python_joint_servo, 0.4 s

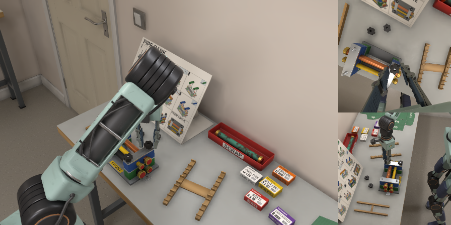R joints 23 45 55 106 -46 54 -160, 485 147 124, 0 0 -100, 56 -83 0, 38. Torso joints 426. Base. Camera -139 -493 974, 59 51 -63, 66 -75 0
arm.servo_j([0.402, 0.792, 0.966, 1.855, -0.803, 0.943, -2.800])
arm.gripper.move(0.038)
torso.move(0.426)
base.move(0.000, 0.000, 0.000)

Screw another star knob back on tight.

arm.servo_j([0.398, 0.788, 0.961, 1.856, -0.799, 0.941, -2.783])
arm.gripper.move(0.021)
